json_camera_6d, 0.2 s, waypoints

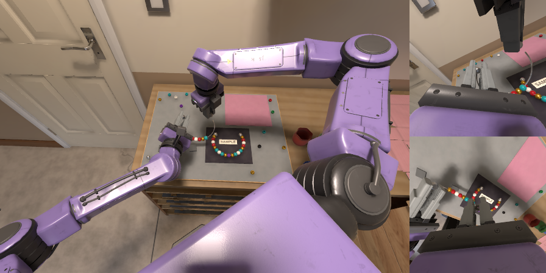R 15 -86 664, 6 44 90, 75 -61 25, 14. L -76 -68 667, 18 -75 63, 81 48 34, 13. Base. Head -32 58. Camera 1504, 0 -53 -85
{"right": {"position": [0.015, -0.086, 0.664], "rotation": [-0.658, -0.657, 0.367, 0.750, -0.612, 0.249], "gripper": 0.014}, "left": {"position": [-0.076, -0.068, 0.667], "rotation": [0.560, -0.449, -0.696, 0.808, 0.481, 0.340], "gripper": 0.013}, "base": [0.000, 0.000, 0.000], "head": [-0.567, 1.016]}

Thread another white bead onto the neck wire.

{"right": {"position": [0.015, -0.085, 0.662], "rotation": [-0.662, -0.649, 0.374, 0.746, -0.617, 0.250], "gripper": 0.000}, "left": {"position": [-0.075, -0.068, 0.667], "rotation": [0.560, -0.449, -0.696, 0.808, 0.481, 0.340], "gripper": 0.000}, "base": [0.000, 0.000, 0.000], "head": [-0.566, 1.016]}
